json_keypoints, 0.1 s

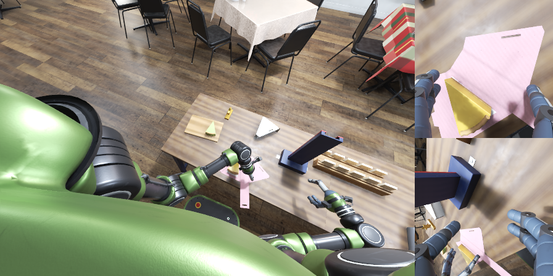R 400 -406 875, 47 32 -82, -68 -47 -57, 71, tips 0 -45 145, 12 44 146, -12 44 146. L 420 -86 796, 31 -10 -94, -70 -70 -16, 126, tips 0 75 145, 12 -74 146, -12 -74 146. Base. Camera 92 23 1655, 43 18 -88, 38 -93 0
{"right": {"points": [343.9, -444.5, 973.2, 431.1, -384.4, 900.6, 369.2, -426.9, 848.5], "thumb": [0.0, -44.9, 145.3], "index": [11.5, 43.6, 146.4], "middle": [-11.5, 43.6, 146.4]}, "left": {"points": [382.6, -73.2, 908.8, 369.3, -136.7, 784.2, 471.1, -34.4, 806.9], "thumb": [0.0, 75.1, 145.1], "index": [11.5, -73.9, 146.3], "middle": [-11.5, -73.8, 146.2]}, "base": [0.0, 0.0, 0.000]}

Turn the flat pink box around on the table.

{"right": {"points": [343.8, -444.6, 973.1, 431.2, -384.3, 900.8, 369.1, -427.1, 848.4], "thumb": [0.0, -45.2, 145.3], "index": [11.5, 43.9, 146.5], "middle": [-11.5, 43.9, 146.5]}, "left": {"points": [400.5, -102.4, 908.0, 360.1, -143.3, 779.8, 492.8, -86.8, 803.3], "thumb": [0.0, 75.1, 145.0], "index": [11.5, -73.8, 146.3], "middle": [-11.5, -73.7, 146.3]}, "base": [0.0, 0.1, 0.000]}
